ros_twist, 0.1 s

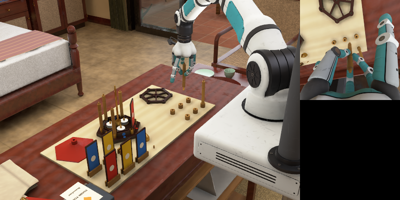R 587 -411 180, 1 -1 -100, -94 -35 0, 8, tips 0 -11 146, 99 -32 141, 7 10 146, -7 10 146, -94 -30 143. Base. Camera -240 844 875, 56 -68 -49, -78 -62 -4

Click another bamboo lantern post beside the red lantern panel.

twist: {linear: {x: 0.012, y: 0.211, z: 0.100}, angular: {x: 0.00, y: 0.00, z: 0.00}}
gripper: {position: 0.005}
thumb: {thumb_x: 0.000, thumb_y: 0.000, thumb_z: 0.000}
index: {index_x: 0.000, index_y: 0.000, index_z: 0.000}
middle: {middle_x: 0.000, middle_y: 0.000, middle_z: 0.000}
ring: {ring_x: 0.000, ring_y: 0.000, ring_z: 0.000}
little: {little_x: 0.016, little_y: -0.002, little_z: 0.008}
cmd_vel: {linear: {x: 0.000, y: 0.000}, angular: {z: 0.00}}
